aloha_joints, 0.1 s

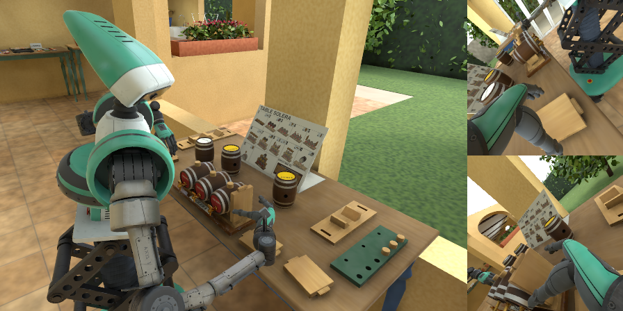R joints 4 45 -14 108 126 -48 -2, 418 -96 105, -30 95 -11, 95 30 0, 96, tips 15 -12 123, 24 104 125, 6 106 126, -10 40 66, -22 40 59. L joints -49 50 63 98 109 -96 -96, 219 526 59, -1 -3 -100, -32 95 -2, 96, tips 15 15 121, 21 -108 123, 4 -109 124, -13 -110 120, -28 -107 100. Torso joints 204. Base. Camera 60 -865 712, 32 84 -44, 94 -35 2
[-0.863, 0.873, 1.094, 1.717, 1.896, -1.676, -1.680, 1.00, 0.015, 0.015, 0.121, 0.021, -0.108, 0.123, 0.004, -0.109, 0.124, -0.013, -0.110, 0.120, -0.028, -0.107, 0.100, 0.074, 0.778, -0.243, 1.890, 2.192, -0.834, -0.027, 1.00, 0.015, -0.012, 0.123, 0.024, 0.104, 0.125, 0.006, 0.106, 0.126, -0.010, 0.040, 0.066, -0.022, 0.040, 0.059, 0.204, 0.000, 0.000, 0.000]

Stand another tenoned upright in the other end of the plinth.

[-0.878, 0.878, 1.064, 1.704, 1.898, -1.637, -1.707, 1.00, 0.015, 0.016, 0.122, 0.021, -0.109, 0.122, 0.004, -0.109, 0.124, -0.013, -0.110, 0.120, -0.028, -0.107, 0.100, 0.074, 0.777, -0.243, 1.889, 2.192, -0.835, -0.028, 1.00, 0.015, -0.012, 0.123, 0.024, 0.106, 0.125, 0.006, 0.105, 0.126, -0.010, 0.040, 0.065, -0.022, 0.040, 0.059, 0.204, 0.000, 0.000, 0.000]
